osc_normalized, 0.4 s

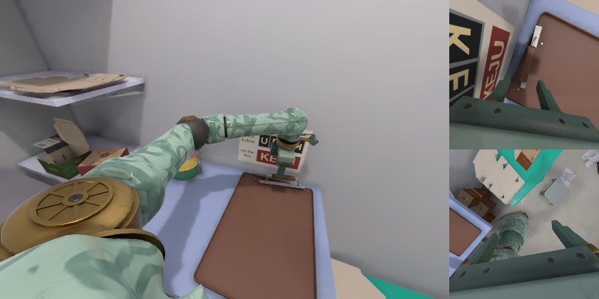R 405 -249 269, 0 0 -100, 0 -100 0, 110. L 587 350 102, 14 13 -98, -72 -67 -19, 54. Base. Head 54 33. Camera 134 72 506, 49 68 -54, 81 -59 0

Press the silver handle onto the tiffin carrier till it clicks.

[0.000, 0.000, 0.000, 0.000, 0.000, 0.000, -1.00, 0.087, -0.098, -0.193, 0.000, 0.000, 0.000, 0.02, 0.000, 0.000, 0.000, 0.000, 0.000]
